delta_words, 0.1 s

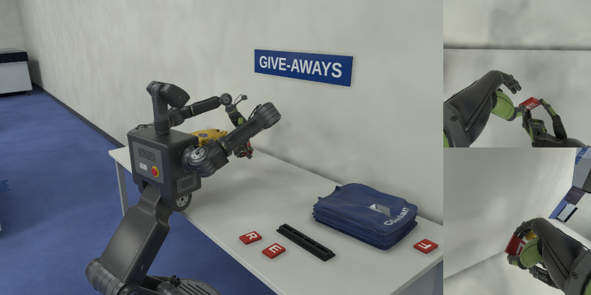R 113 682 1818, 54 44 71, -81 50 31, 45, tips 16 19 124, 24 79 126, 7 78 125, -10 43 56, -22 42 51. L 106 610 1887, 14 78 -61, -54 -46 -71, 36, tips 15 -23 124, 24 -73 125, 6 -73 125, -10 -40 66, -21 -39 59. Base. Camera 828, -1 34 94, 100 3 0

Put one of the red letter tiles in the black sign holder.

R right 0 close 15t501521495i499488498m500490498r500500500l500500500 L right 1 down 14 near 15 tipaway 1 close 1t500501500i500499500m500500501r500500501l501500500 B500500500
